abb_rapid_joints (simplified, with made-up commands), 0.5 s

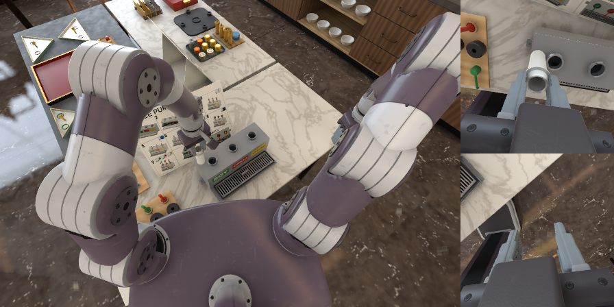R joints 45 30 8 109 0 33 -45, 331 -458 1069, -1 0 -100, 1 -100 0, 48. L joints -24 22 28 104 -2 27 53, 383 49 1037, -1 2 -100, 46 -89 -2, 30. Torso joints 839. Base. Camera 6 -12 1696, 46 -7 -89, -15 -99 0
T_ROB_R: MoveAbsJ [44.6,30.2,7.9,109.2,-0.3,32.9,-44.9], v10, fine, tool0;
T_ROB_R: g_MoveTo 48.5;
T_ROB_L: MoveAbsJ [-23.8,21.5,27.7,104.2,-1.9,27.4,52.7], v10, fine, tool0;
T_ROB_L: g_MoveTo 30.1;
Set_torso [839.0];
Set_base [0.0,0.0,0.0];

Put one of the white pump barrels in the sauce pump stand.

T_ROB_R: MoveAbsJ [44.6,30.2,7.9,109.2,-0.2,32.9,-45.0], v10, fine, tool0;
T_ROB_L: MoveAbsJ [-29.1,24.9,26.1,99.5,-1.0,29.7,57.3], v100, fine, tool0;
T_ROB_L: g_MoveTo 23.7;
